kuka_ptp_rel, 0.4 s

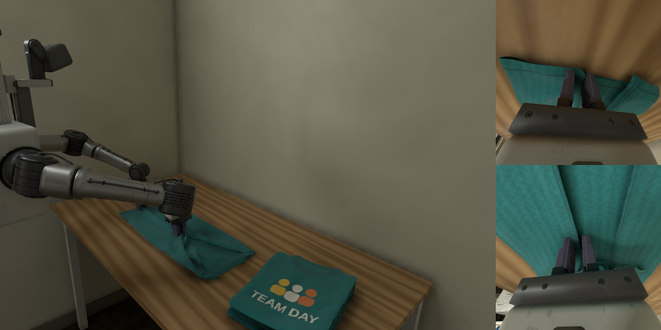R joints 74 43 -97 97 76 -73 -26, 517 -226 23, 0 1 -100, 99 -13 0, 16. L joints 81 22 -107 82 84 -69 -35, 558 94 21, -1 0 -100, 99 -13 -1, 16. Torso joints 273. Base. Camera -271 -1211 690, 75 60 -29, 63 -77 3

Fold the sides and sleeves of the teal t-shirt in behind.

R: PTP_REL {A1 0.54, A2 0.14, A3 0.38, A4 0.23, A5 -0.33, A6 -0.18, A7 0.11}
L: PTP_REL {A1 0.60, A2 0.43, A3 0.42, A4 0.57, A5 -0.84, A6 0.27, A7 0.35}
